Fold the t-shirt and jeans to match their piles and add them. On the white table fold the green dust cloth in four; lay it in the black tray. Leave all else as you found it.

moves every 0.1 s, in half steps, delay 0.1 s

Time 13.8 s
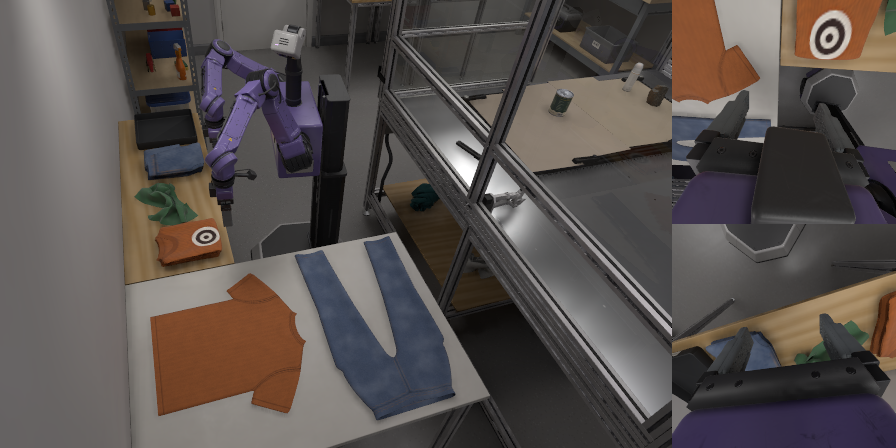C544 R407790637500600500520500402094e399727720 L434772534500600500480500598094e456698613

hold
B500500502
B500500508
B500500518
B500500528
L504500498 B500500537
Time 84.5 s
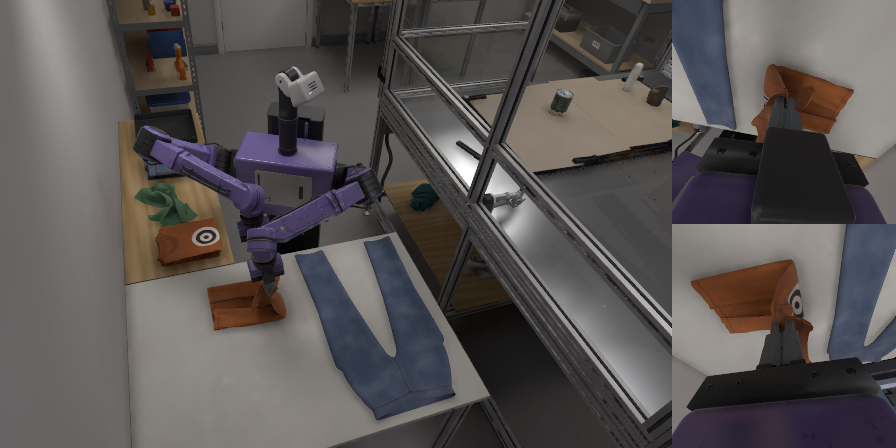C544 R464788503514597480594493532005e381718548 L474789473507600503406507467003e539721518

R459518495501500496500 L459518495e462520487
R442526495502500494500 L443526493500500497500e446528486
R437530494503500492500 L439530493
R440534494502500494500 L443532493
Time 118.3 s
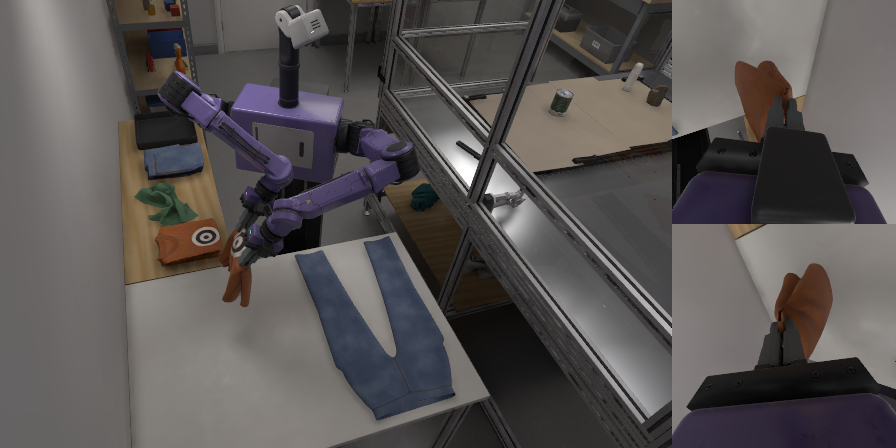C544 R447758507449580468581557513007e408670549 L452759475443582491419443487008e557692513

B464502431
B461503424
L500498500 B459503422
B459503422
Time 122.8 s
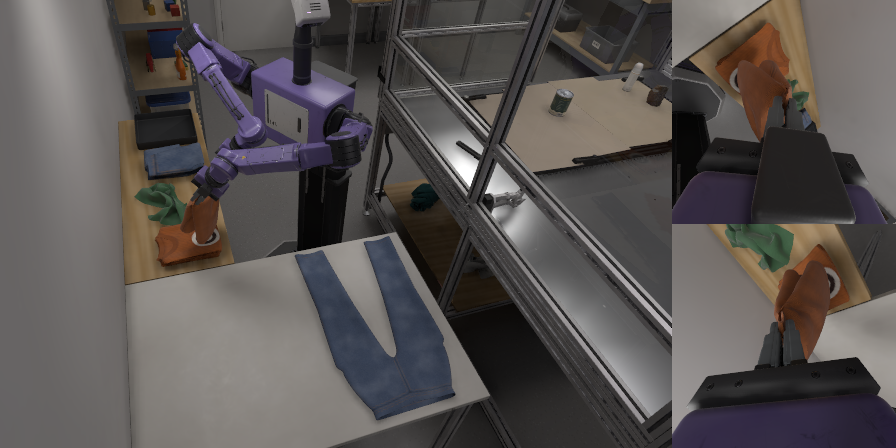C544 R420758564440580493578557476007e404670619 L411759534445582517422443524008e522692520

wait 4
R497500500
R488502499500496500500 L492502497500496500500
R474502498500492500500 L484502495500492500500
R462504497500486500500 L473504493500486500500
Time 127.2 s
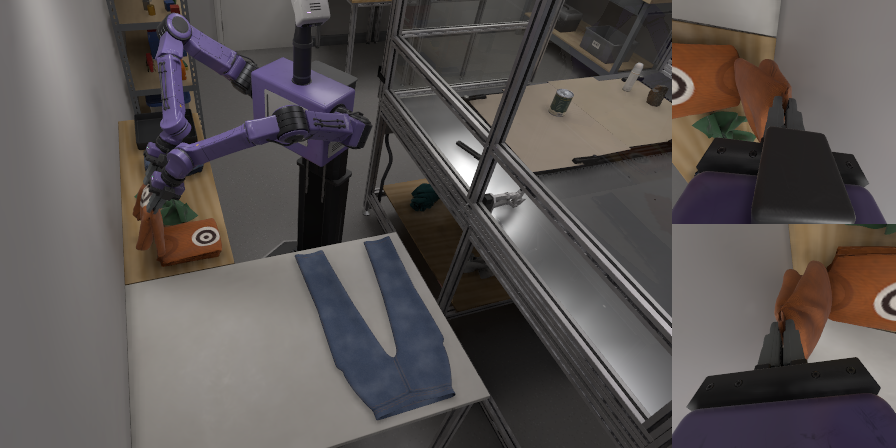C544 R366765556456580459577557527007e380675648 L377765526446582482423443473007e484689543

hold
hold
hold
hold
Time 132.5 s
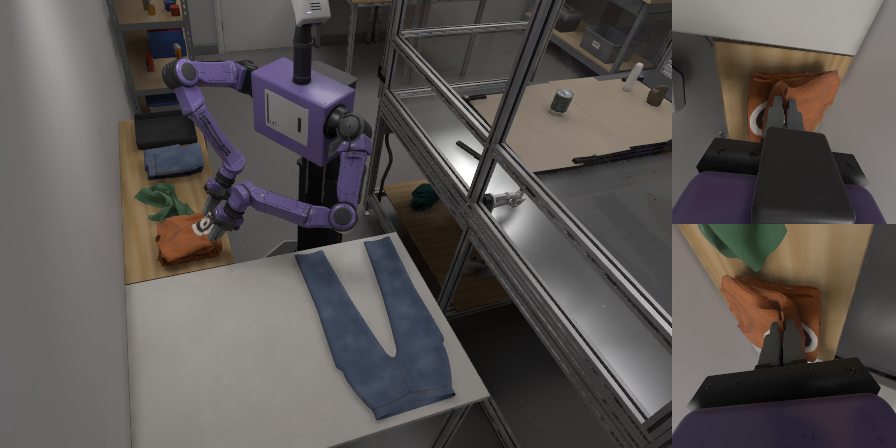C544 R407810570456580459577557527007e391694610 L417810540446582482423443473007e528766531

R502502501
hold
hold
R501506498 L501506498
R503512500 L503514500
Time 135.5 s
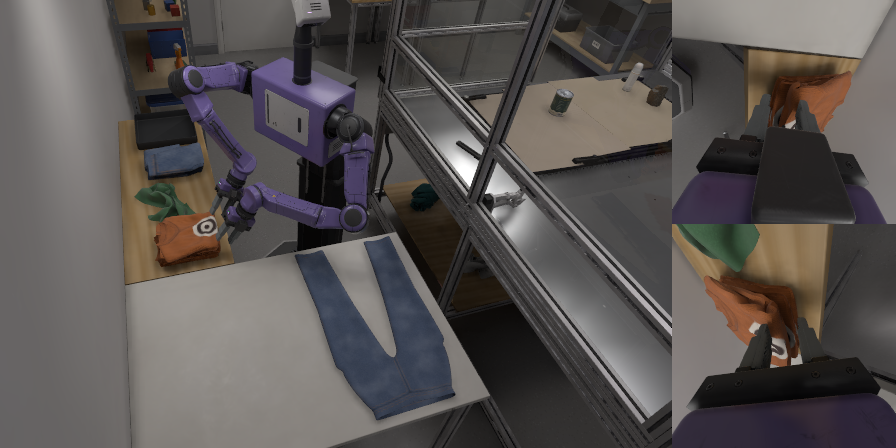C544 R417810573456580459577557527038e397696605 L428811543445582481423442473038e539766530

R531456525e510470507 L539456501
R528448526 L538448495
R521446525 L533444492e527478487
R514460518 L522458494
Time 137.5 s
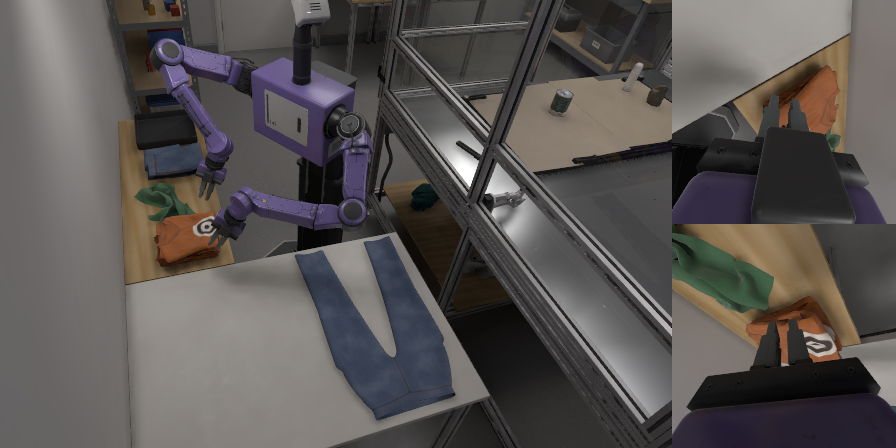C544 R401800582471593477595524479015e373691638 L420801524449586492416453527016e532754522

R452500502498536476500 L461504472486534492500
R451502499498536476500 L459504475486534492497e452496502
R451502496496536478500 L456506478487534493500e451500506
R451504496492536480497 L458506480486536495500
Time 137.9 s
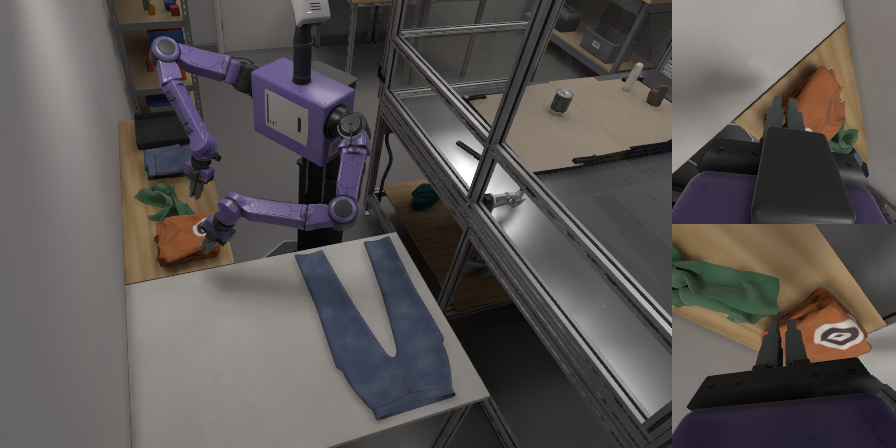C544 R394800582479596481592512462011e369694647 L415802520452587494421459545009e526753522

R451504496488536482500 L457506481487536498500
R451508496486538482500 L456508483487536501500
R450512494485538484500 L452512485489536502500
R450514494485538484500 L450514484490536503503
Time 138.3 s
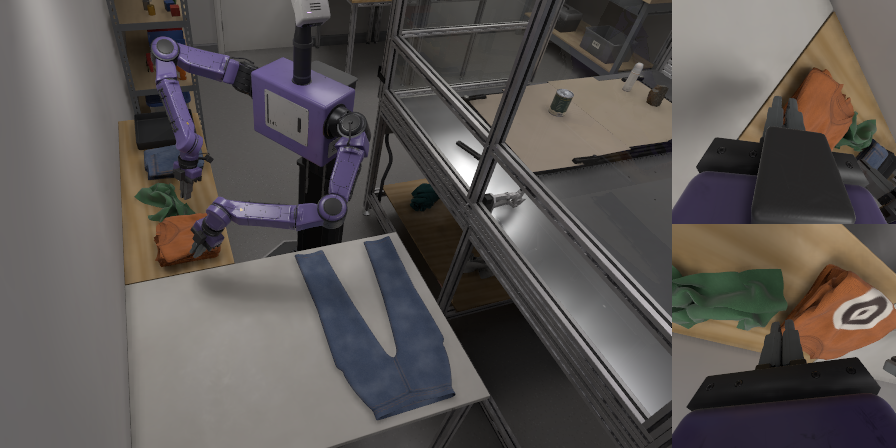C544 R385801581486596478582499443006e366699656 L407803516452588498432464563009e518752523

R449518492485536484500 L450518484489536505503e449504520
R451520492485536484494 L453520483489536505488e449506522
R454526492485536484500 L455522484488536503500e447504526
R459528492485538484500 L458526487488538503500e444500526
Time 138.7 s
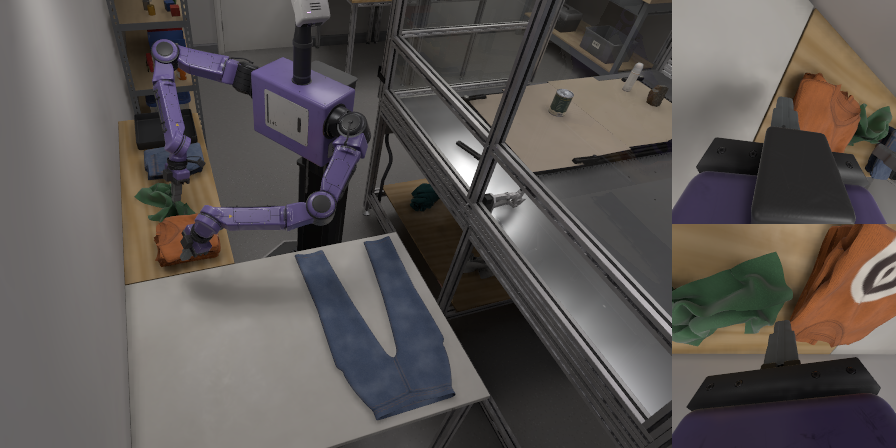C544 R377804580490596472567486427000e365704663 L399806514451587504447467578000e509752526

R464532491485536484500 L462528487488536503500e446500527
R470540491485530487500 L465534490490534503500
R476560485490520490500 L468550497493524503500
R484576481495510496500 L472564504
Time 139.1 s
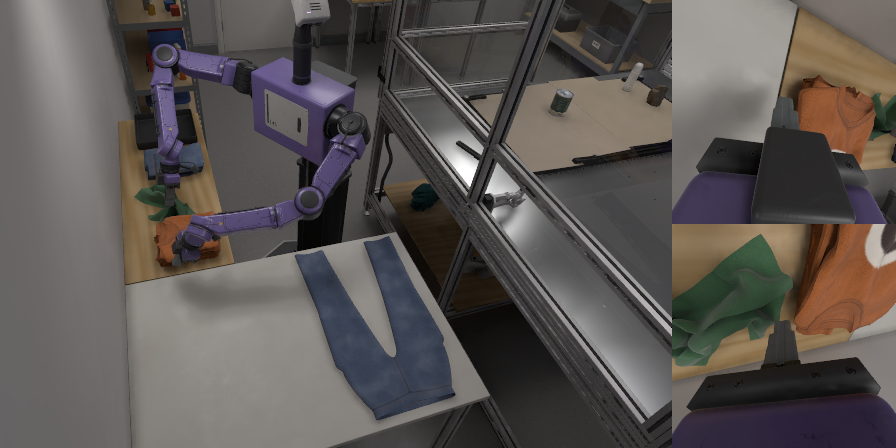C544 R371810579492594466549474417000e364710666 L392811512451587509465471589000e500752531

R495562476 L479552515
R501534471 L485526521
R507504470 L490502525
R509496470 L491494526
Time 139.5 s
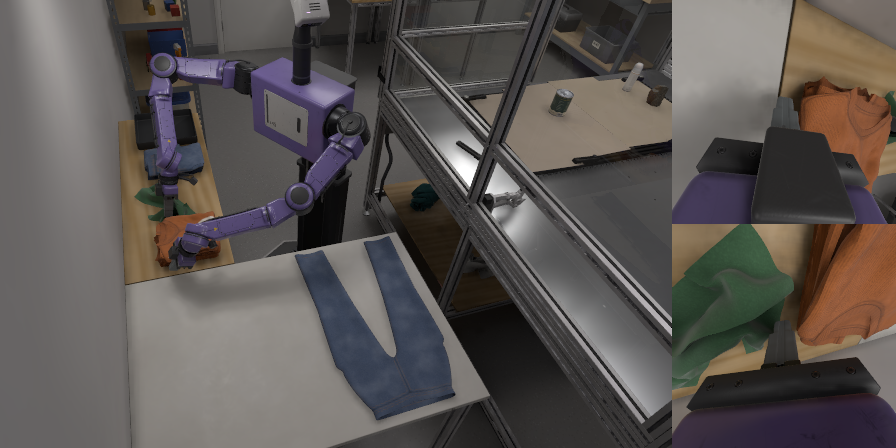C544 R369819574492593465547473416000e363715657 L388819514451586509469472591000e493753536

R509494470 L491492526
R508494469 L490494525
R506494467 L490494525e499506504
R508494469 L490494525
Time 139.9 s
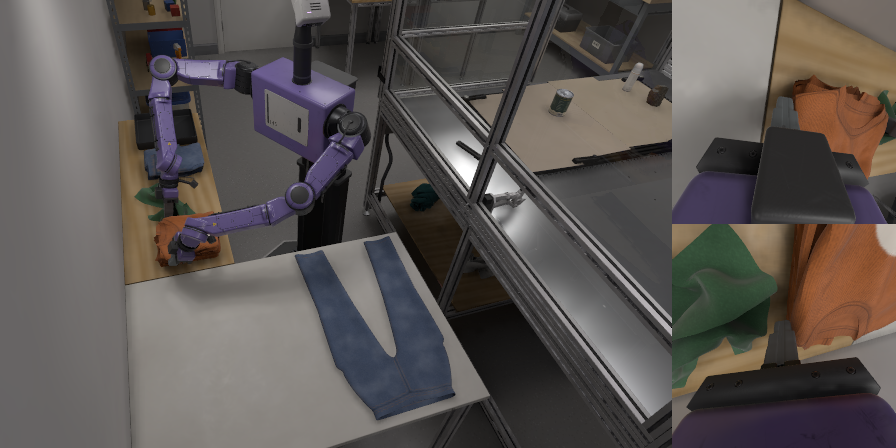C544 R371818569492593465547473416000e364715654 L387818518451586509469472591000e493753537

R508494469 L491494526
R507494470 L491494526
R505496479 L494496518
hold
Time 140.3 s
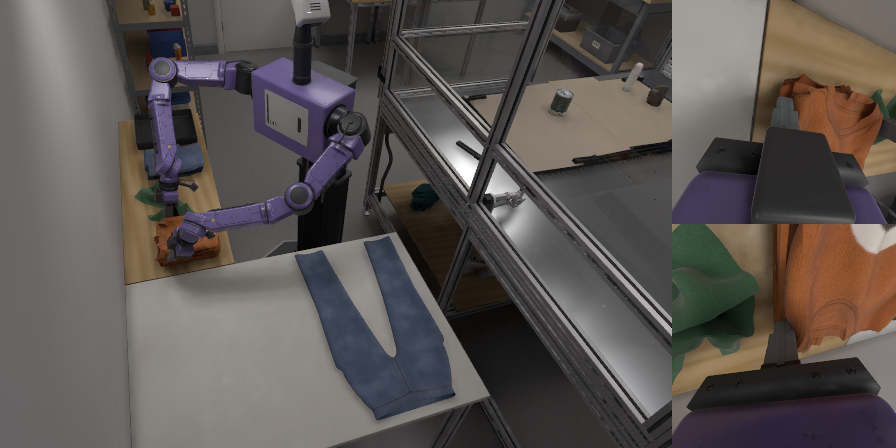C544 R372817564492593465547473416000e364714648 L385817523451586509469472591000e492754537

hold
hold
R492492521 L507490480
R487482542e493494554 L515482459
R485470555 L523468445
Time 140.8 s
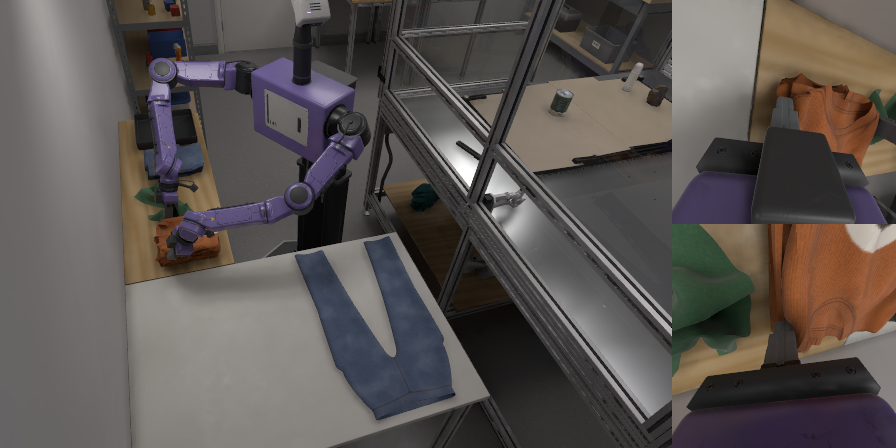C544 R372817565492593465547473416000e364714651 L385816522451586509469472591000e493753536

R492460556 L528460451
R502452551 L533450462e535492469
R512446548 L538446471
R522436541 L542436479
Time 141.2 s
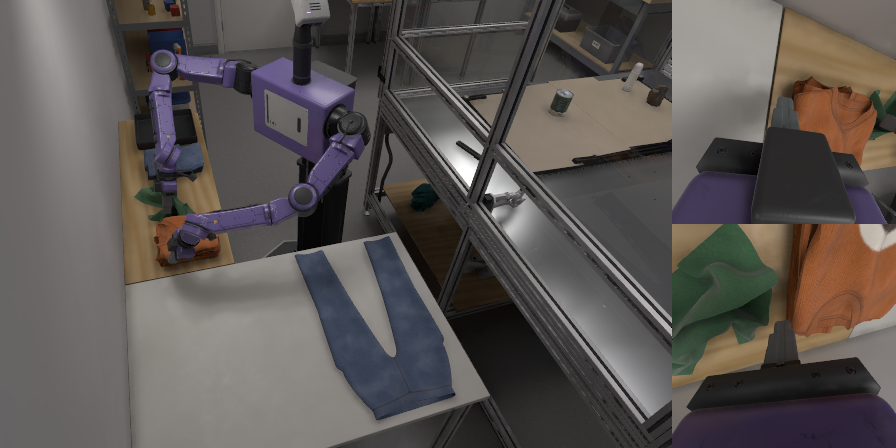C544 R370810574492593465547472416000e364711663 L390809514451586509469472591000e498751531

R529434536 L545434486
R522450524 L534450495
R513474512 L518474498
hold
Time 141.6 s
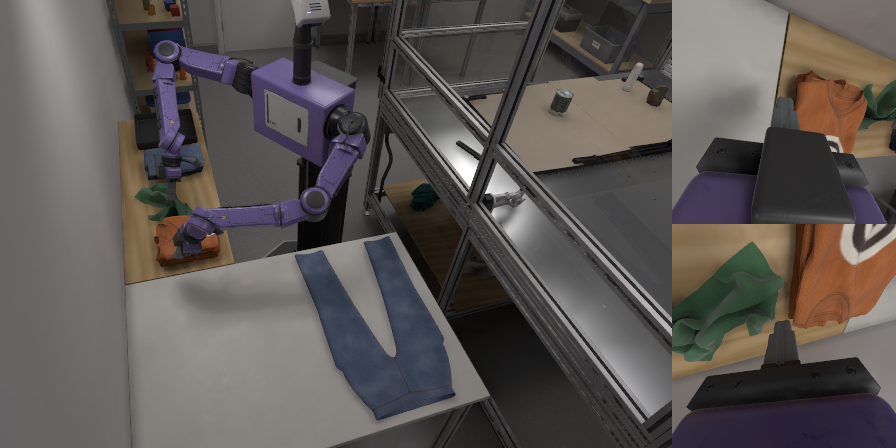C544 R374801579492593465547472416000e365709671 L396800511450586509469472591000e505749526

hold
hold
B500500501
B500500508
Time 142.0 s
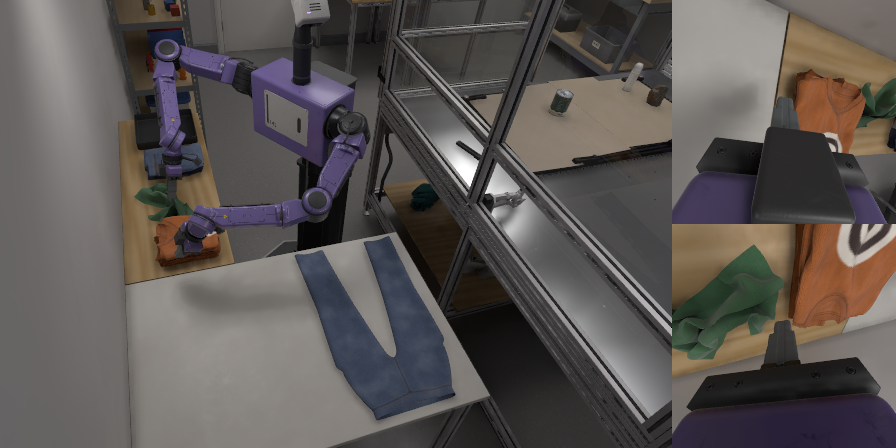C544 R374800580492593465547473416000e365708671 L397799511451586509469472591000e506749526

B501500520
L501500498 B502500536
R502500497 B504500550
L504502495 B504500562
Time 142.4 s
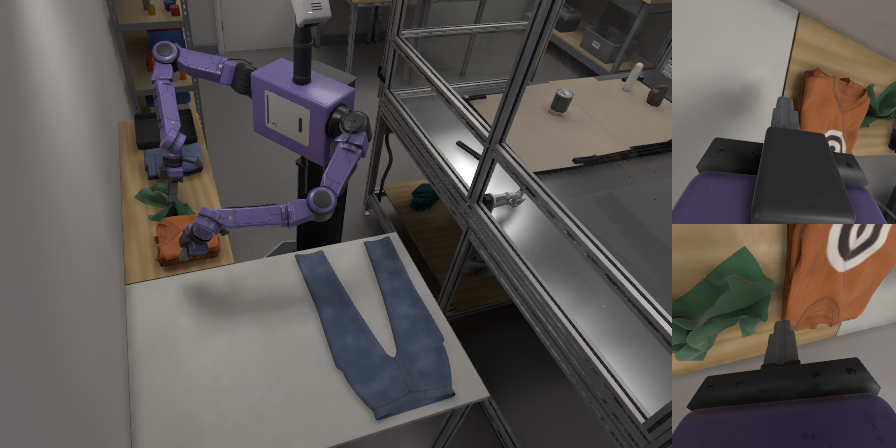C544 R378800572494593464552472419000e362708659 L405799505450587506463473589000e515749527

L505500496 B505500571
R502500497 L506500499500498500500 B505500577
B505500579
R501500498 B505500578
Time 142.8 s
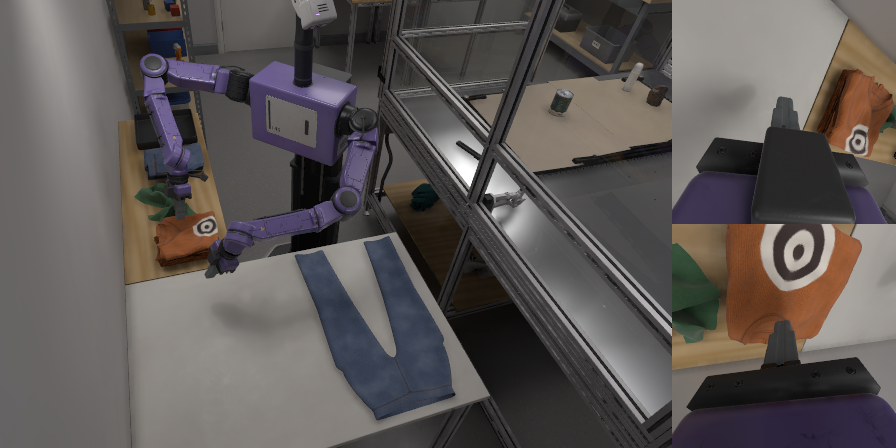C544 R393800547501593464567473431000e359708629 L433799487450586496445472579000e537749531

B505500575
B504500569
B504500559
L499498502 B503500546
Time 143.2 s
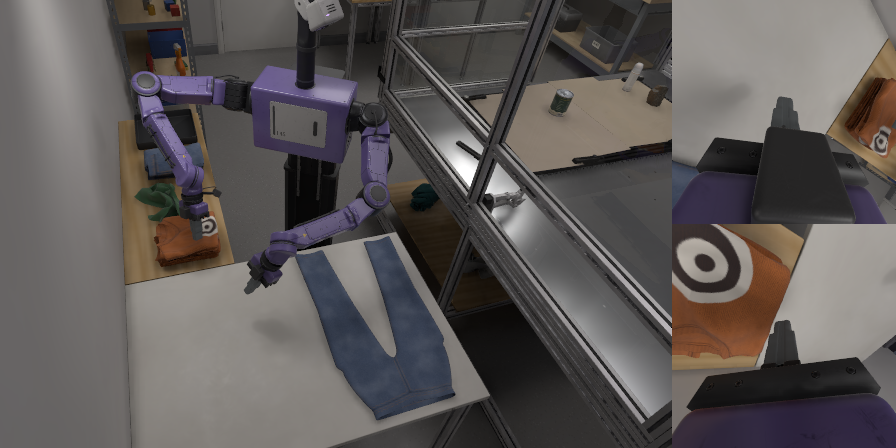C544 R413800527509593465580473447000e363708601 L464800476452586485430472566000e556749540

R498498503 B503500532
L494500501 B501500518
B505500506
R496500502 L494500501500502500500 B516500501
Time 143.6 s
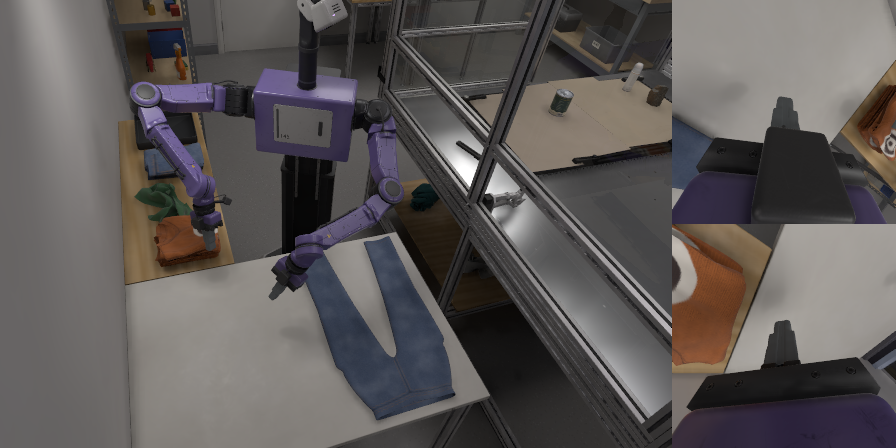C544 R422800520511593466584473453000e365708592 L477799474453586482425472560000e561749543

B533500501
B547500505
B556501508
L501506491 B560501509
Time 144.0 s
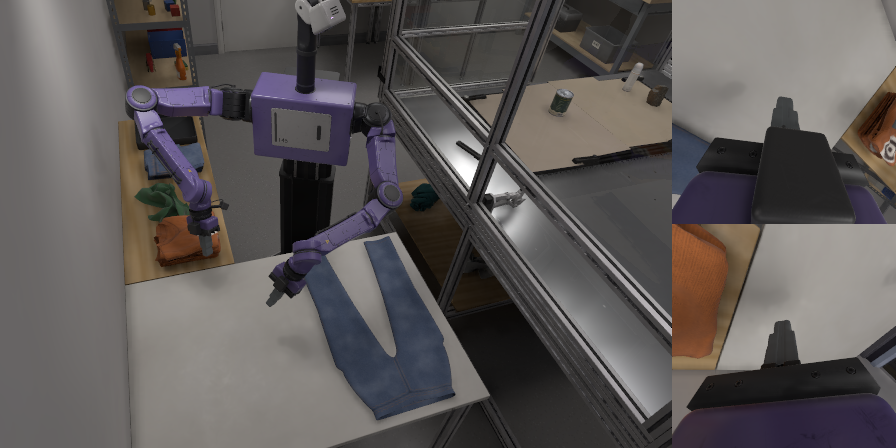C544 R420799507512593466584472454000e363708575 L475799460453586481425472560000e560749527

B558501507
B549500503
B536500503
B519500502
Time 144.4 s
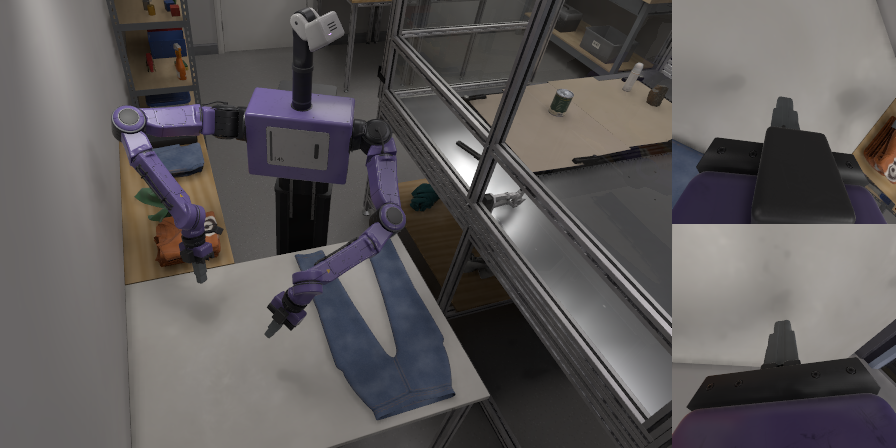C544 R420800482512594467585473455000e362708553 L476800437453586481424472559000e560749508

hold
hold
hold
hold
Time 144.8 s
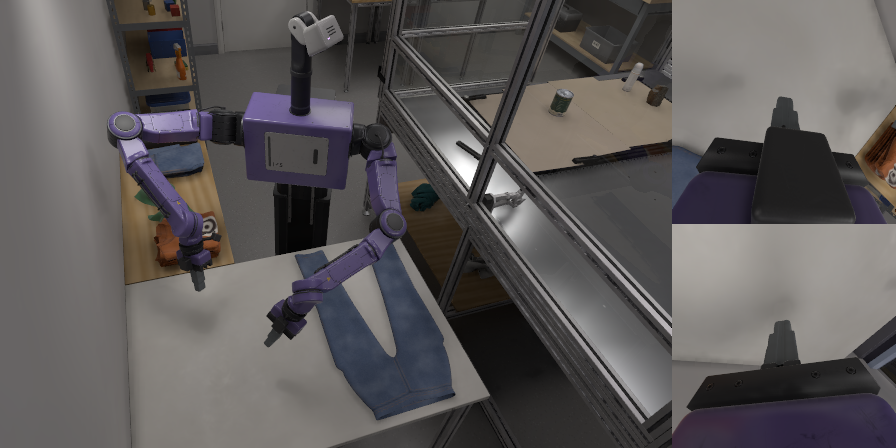C544 R421799480512593466585473456000e362708551 L477799435453586481424472559000e560749507

hold
hold
hold
hold
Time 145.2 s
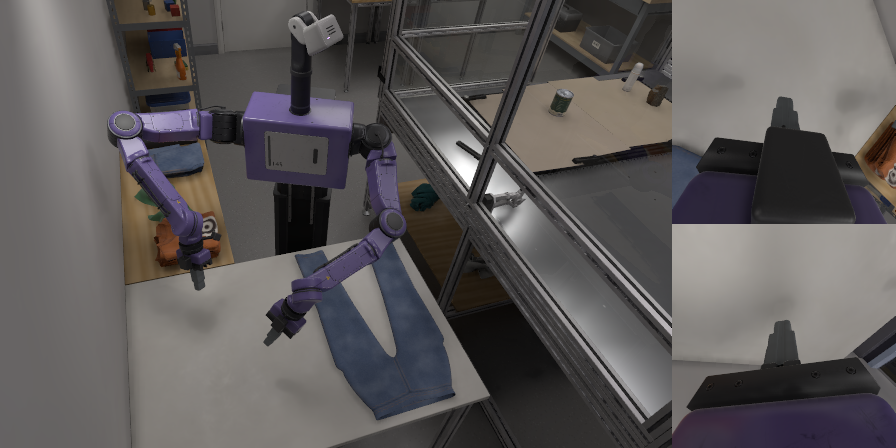C544 R420800479512593467585473455000e362708551 L477800434454586481424472559000e560749506

R515486506506514499510 L517490493500494497510
R530478509511528498507 L533482482501488496507
R544468514514540498500 L548476475502482494500
R549466518514544498500 L552472476502480494504
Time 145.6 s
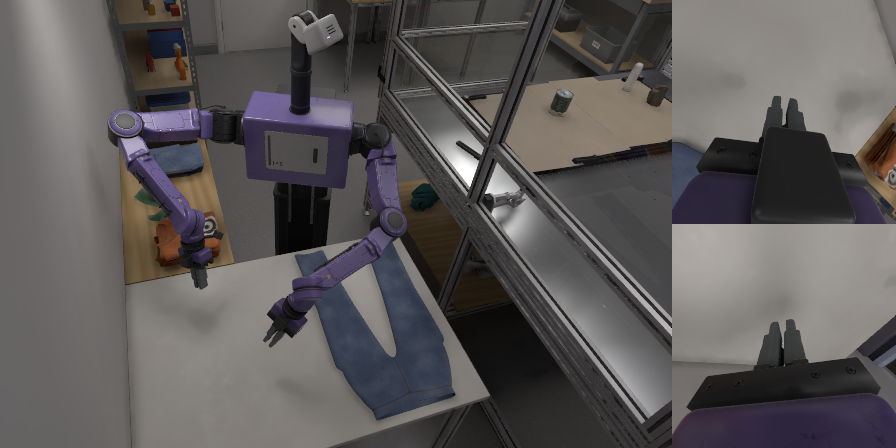C544 R423798481510595469580474447010e364706548 L480798433456587479421474556004e562747506

R550464519514544498500 L554472477502480494500e521484498
R550464519515544496500 L552472476500480493500e520484497
R551468522517544497500 L551474478500480493500e518488498
R552470520517544497508 L552476476501480491504
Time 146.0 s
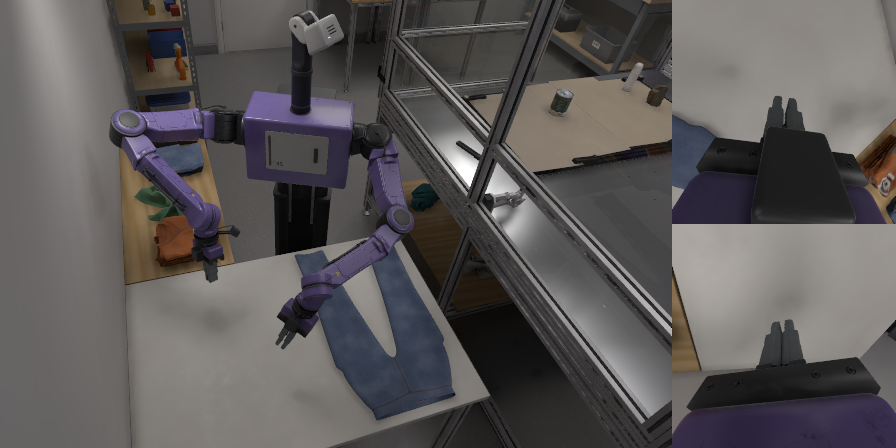C544 R431792484504597475563478426004e369702542 L489793429462589475414476546008e566744506

R554470521517544497500 L552474476502480494500
R554470521515544496500 L554474477502480494500
R554470521515544496503 L554476480502480494500
R554472521515544496505 L553476482501482491505
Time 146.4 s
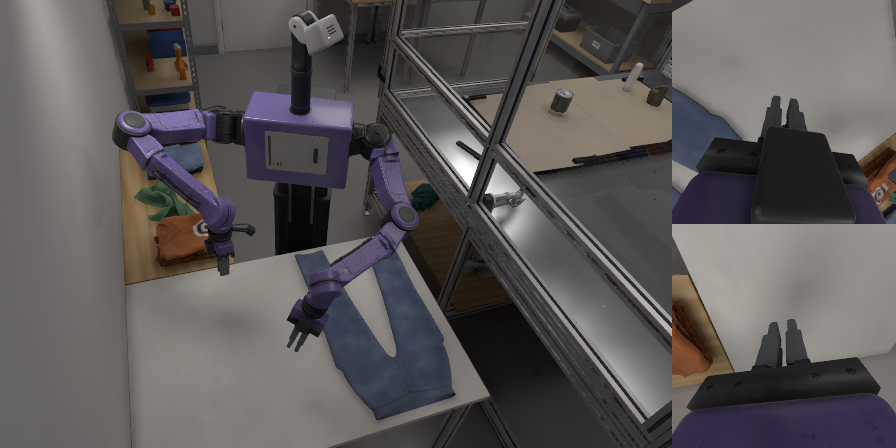C544 R439787487501599483544484412012e374699537 L497789425467590472409479536012e568741505

R555474523517544497500 L554476480501482491500e513484499
R555476523517544497503 L554478480501482491500
R557476524517544497500 L554478480502480494500
R557478524515544496500 L554478480502480494505
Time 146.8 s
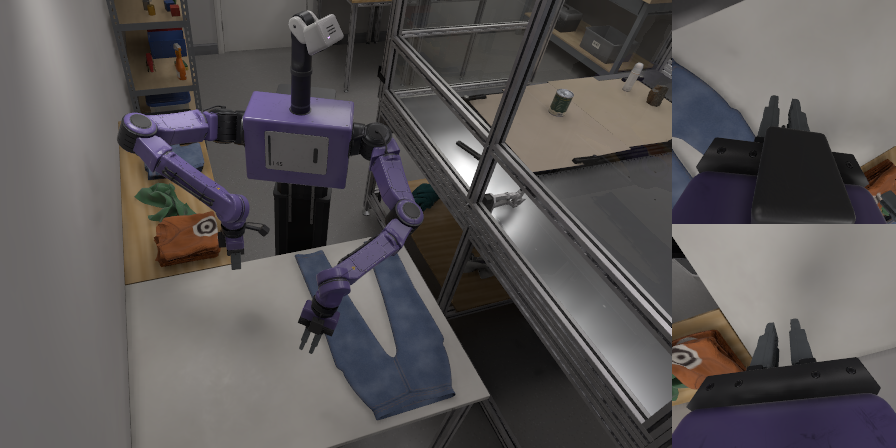C544 R448783491499600492520493402020e380697531 L506785422475592470405483526017e571738505

R557478527511544495500 L554478480502480494500
R558480529507544497505 L553478482502480494500e508486499
R558480532503546500500 L555480483502480494500e508488499
R559482535500546500500 L556480484502482494505e508488499
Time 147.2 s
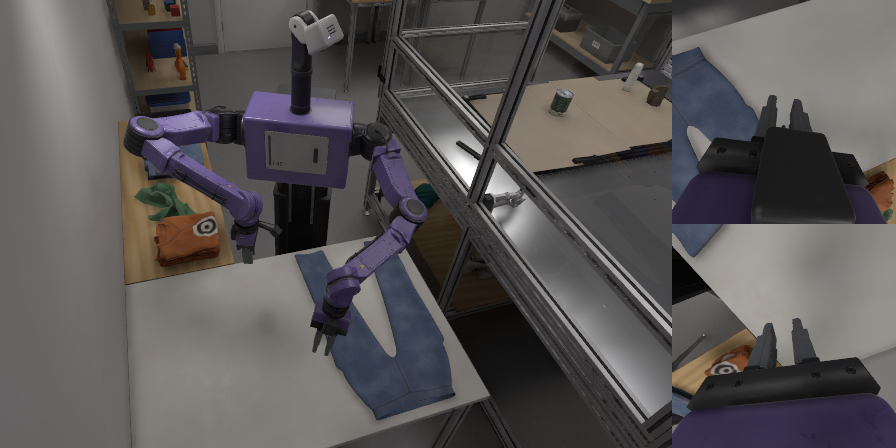C544 R459778496500600500490500400025e387696526 L516781419482593468402486513022e573735505

R559482538500546500500 L557480482502482494500e509488501
R559482541500546500505 L556480484502482494500
R557482544501546498500 L556482484505480494500
R556482548500548500500 L556482484505480494505
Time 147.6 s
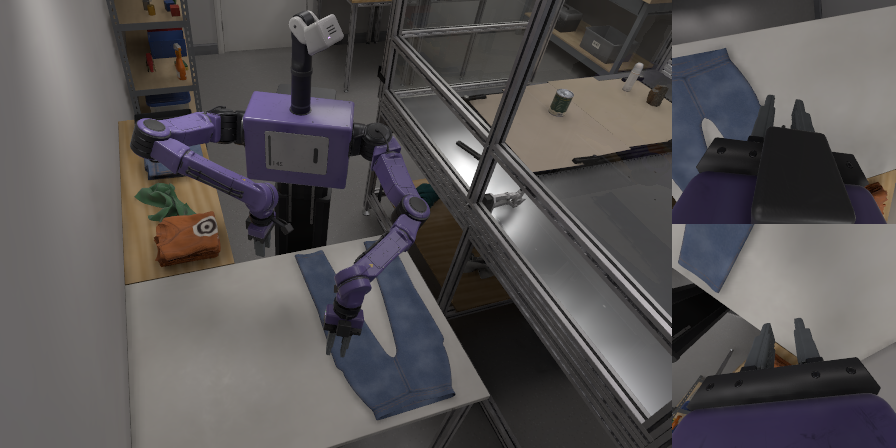C544 R469775502499600500464500407030e393695522 L525778416489594468401489502027e575733505

R557482551498548499500 L558482485504480495500
R559484555500548500505 L557482487504482495500
R559486558500546500500 L559482486502482494500
R561486559501546498500 L559482486502482494505e501490498
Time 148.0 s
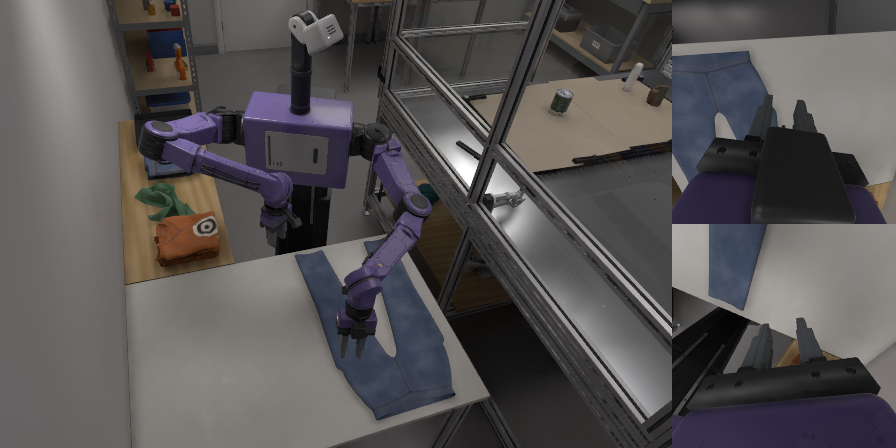C544 R478773510499600500442499418035e398694520 L534775413495595469401492492032e575730505

R560486561501546498500 L559484486502480494500
R560486561501548498505 L558484488504480495500
R560488563500548500500 L558484488504480495500
R561488566500548500500 L558484488505480494505
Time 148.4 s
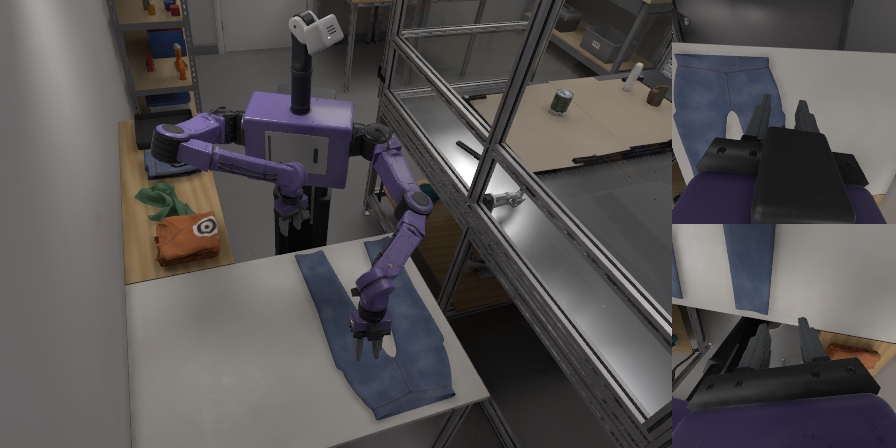C544 R489770521500600500420500440040e410694516 L545772411502596471402496479037e575727505

R562490567500546500500 L560484489505482494500
R557492564500544500500 L557484489502482494500
R542496545500532500500 L540490492501488496500
R521498525500516500503
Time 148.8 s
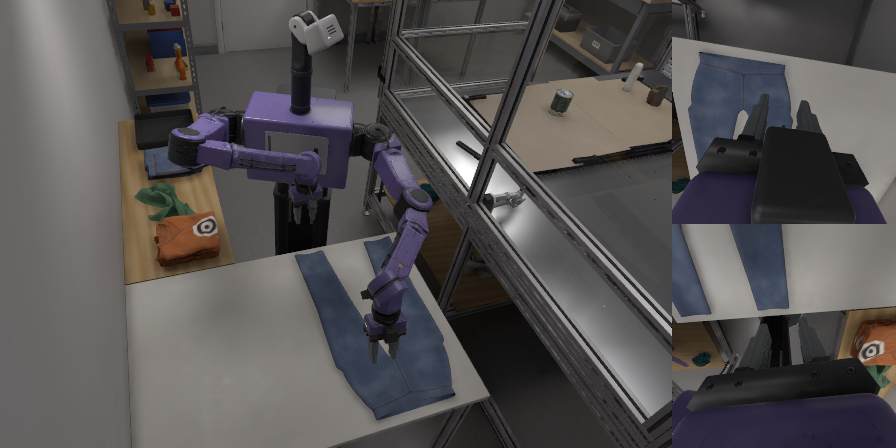C544 R499769532499600500407499463040e421694514 L555770409508596474405499469042e574724504

L506498499
R499498502501500498500
hold
hold
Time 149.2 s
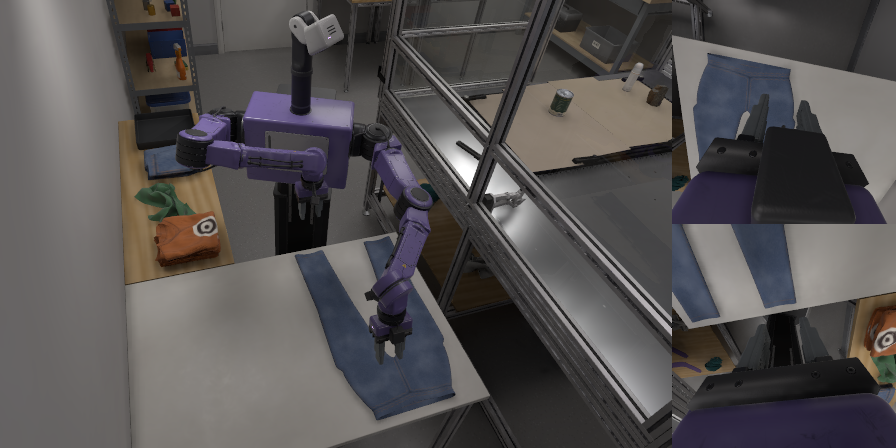C544 R501768534500600500406500467043e422694514 L557769409509596474405500467042e574724504

R500500500 L500500500
hold
hold
hold
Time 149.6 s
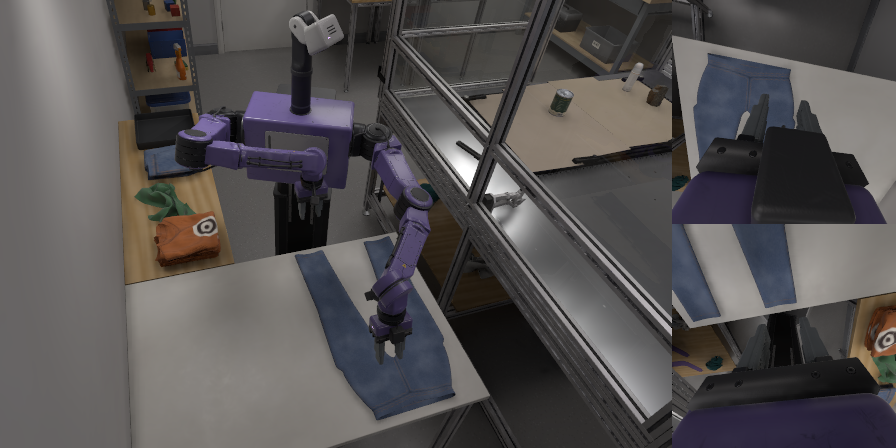C544 R501768534500600500406500467043e422694514 L557769409509596474405500467042e574724504

R500506500e498510499 L499506502e497512500
R500516500e498522499 L500516500e497524500
R500530500e498534499 L500530500e497536500
R500544500e500544500 L500542500e498544499
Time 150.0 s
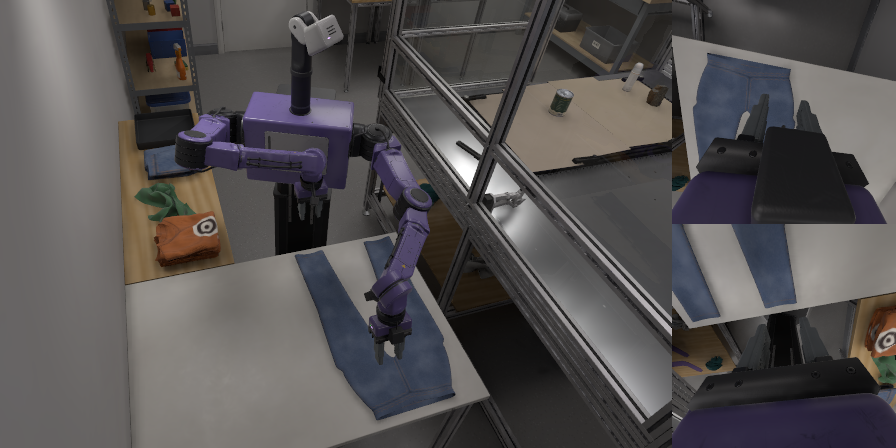C544 R501769534500600500406500467043e422695514 L557770409509596474405500467042e574726504

R500556500e501552498 L500556500e500552500
R500564500e502558497 L500564500e500556500
R500558500e501554498 L500560500e500554500
R500554500e500552500 L500554500e500552500
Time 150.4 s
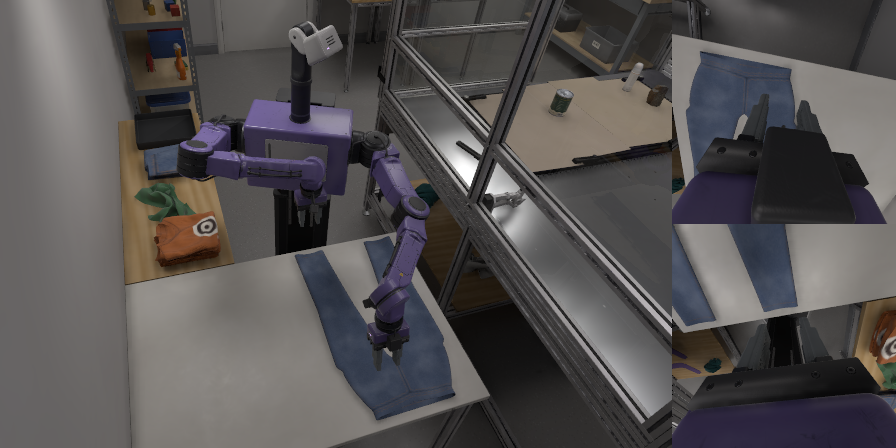C544 R501778534500600500406500467043e422704513 L557779409509596474405500467042e574734504

R500554500e500554500 L500554500e500554500
R499556502e500556500 L500554500e500554500
R500552500e500554500 L500552500e500554500
R500552500e500552500 L500552500e500552500
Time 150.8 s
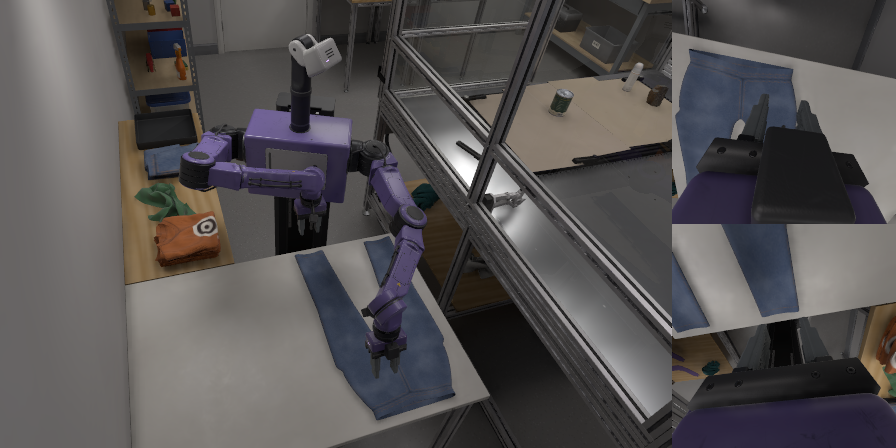C544 R501789534500600500406500467043e422715513 L557790409509596474405500467042e574745504

R500548500e500550500 L499550502e500550500
R500548500e500548500 L499548502e500548500
R499548502e500548500 L499548502e500548500
R500548500e500548500 L500546500e500548500
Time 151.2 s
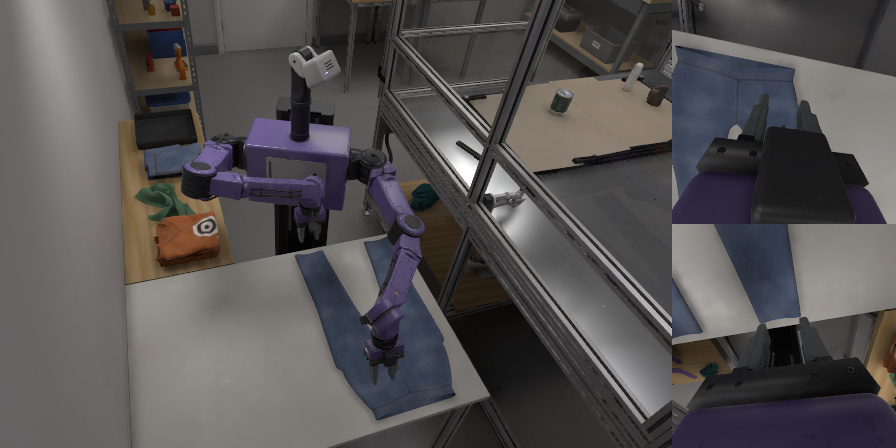C544 R501797534500600500406500467043e422723513 L556798409509596474405500467042e574754504

R500548500e500548500 L500548500e500548500
R500548500e500548500 L500546500e500548500
R500548500e500548500 L500548500e500548500
R499546502e499548502 L500546500e500548500
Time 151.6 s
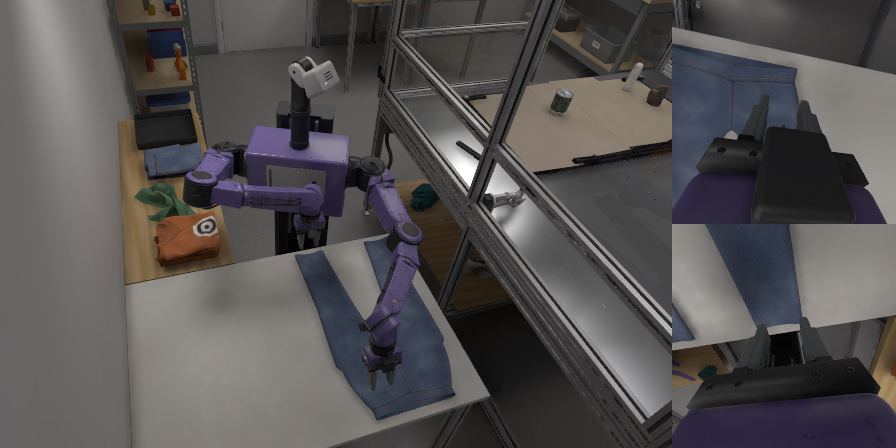C544 R501805534500600500406500467043e422732513 L557806409509596474405500467042e574762504

R500548500e499552502 L500550500e500552500
R500546500e499552502 L500546500e498552499
R500540500e498546503 L500540500e498548499
R500526500e499532502 L500524500e498532499
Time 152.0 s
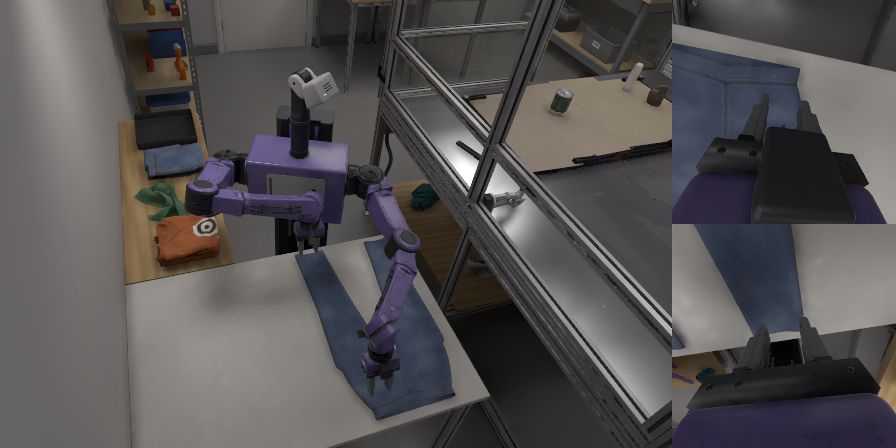C544 R501814534500600500406500467043e422740513 L557815409509596474405500467042e574770504

hold
hold
hold
hold
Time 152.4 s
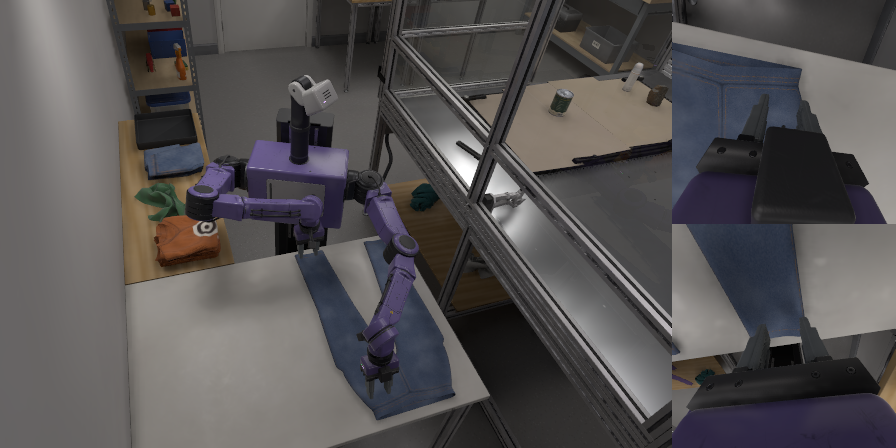C544 R501816534500600500406500467043e422742513 L557816409509596474405500467042e574772504

L500502500
hold
R499504502 L500504500
R500514500 L500512500
R498526499 L498522499
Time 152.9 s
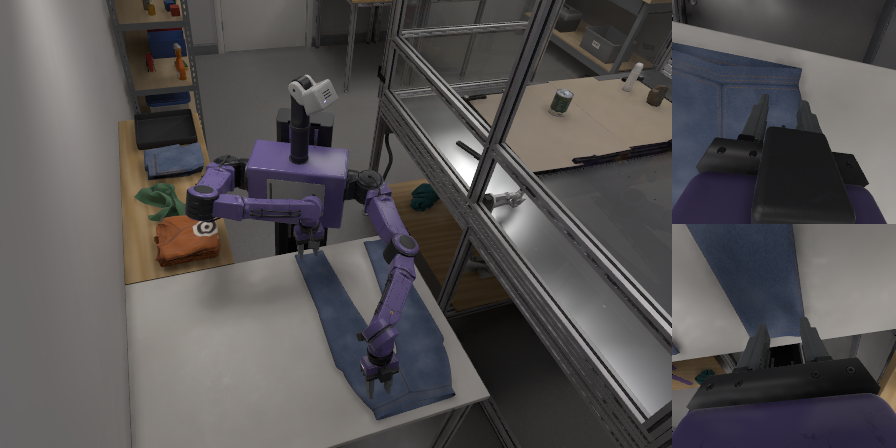C544 R501816534500600500406500467043e422742513 L557817409509596474405500467042e574772504

R498536499 L498532499
R498544499498500499500 L497538498
R498546499 L497542498
R498546499 L496540499
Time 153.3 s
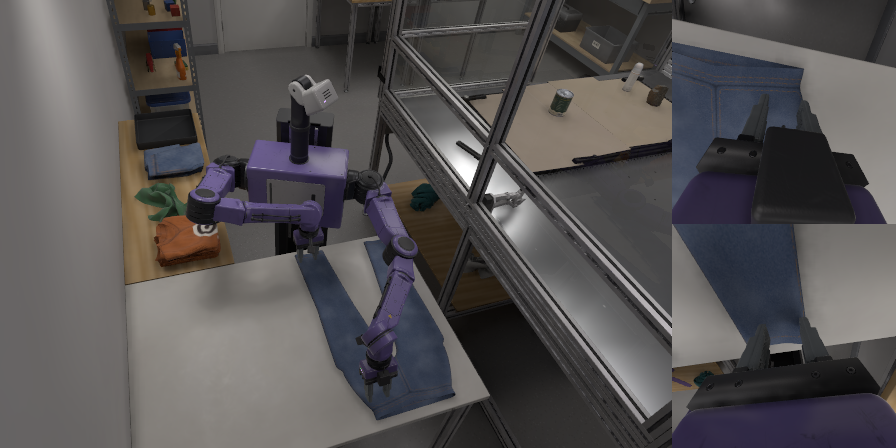C544 R501823534500600500406500467043e423746512 L556823408509596474405500467042e573774504

R500540500 L496536499502500501500
R500532500 L498528499
R500518500
R500508500500500500497
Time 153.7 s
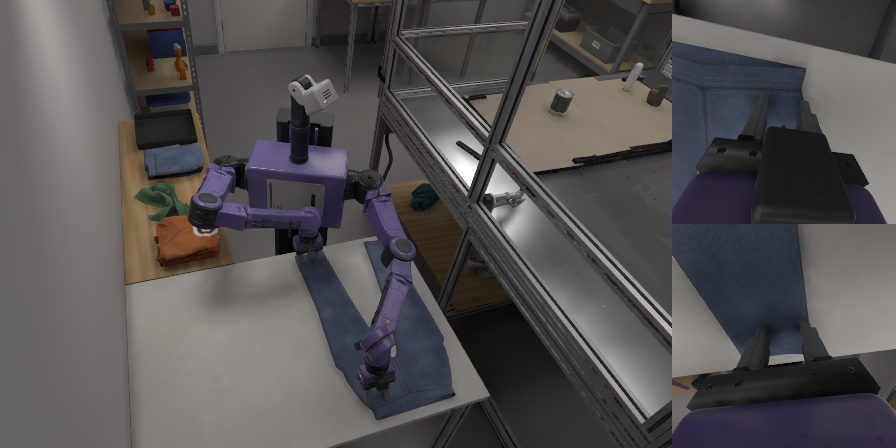C544 R501829534500600500406500467043e424748511 L556828408509596474405500467042e572776504

R498506499500500500496
hold
R498506499500500500503
hold
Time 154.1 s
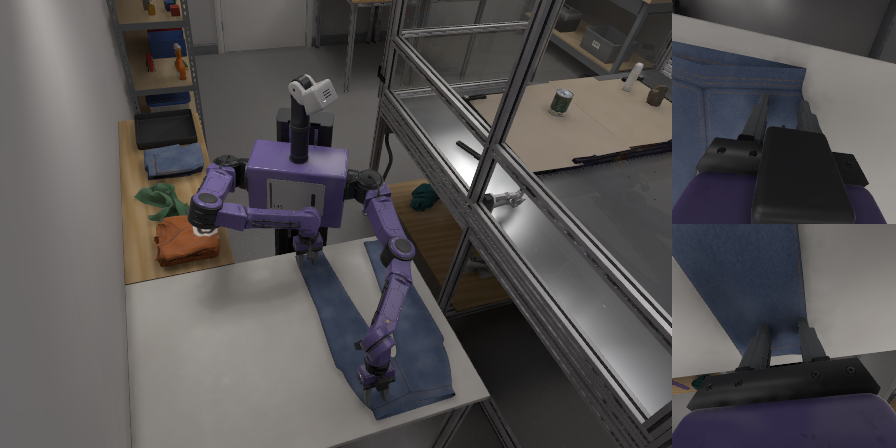C544 R501829534501600499406500467040e424748511 L556828408509596474405500467042e572776503

hold
R501504498502500501493 L500504500500500500494
R503504500502500501490 L502504501500500500490
L504506501
R504506501500500500492 L504506501500500500492
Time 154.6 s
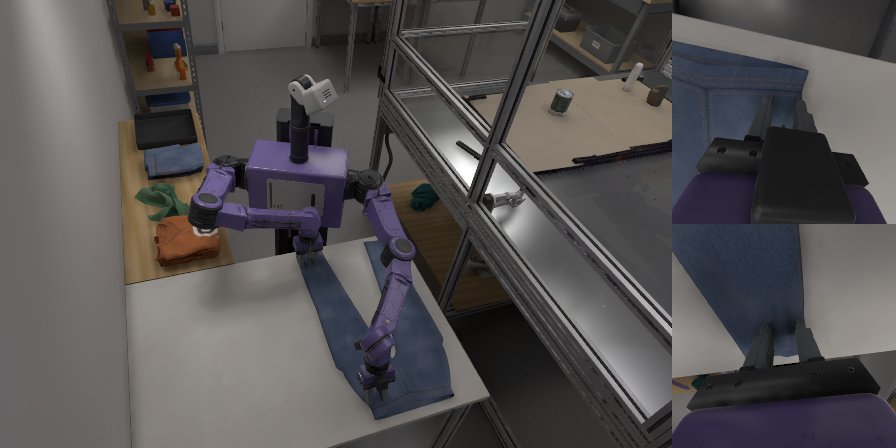C544 R501829534500600500406500467032e424748511 L556828408509596474405500467032e572776504

L504504501
R504506501500500500495 L504504501500498500495
R504504501 L507506500
R503504502500500500495 L507506500500500500494
